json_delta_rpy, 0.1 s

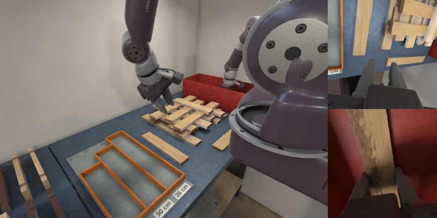R 440 -504 21, 1 0 -100, -2 -100 0, 46. L 384 87 219, 1 -48 -88, 0 -88 48, 28. Base. Camera 31 448 456, 64 -63 -44, -71 -71 -2

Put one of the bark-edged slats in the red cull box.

{"right": {"position": {"x": 0.1, "y": 0.4, "z": -0.7}, "grip": 0.67}}
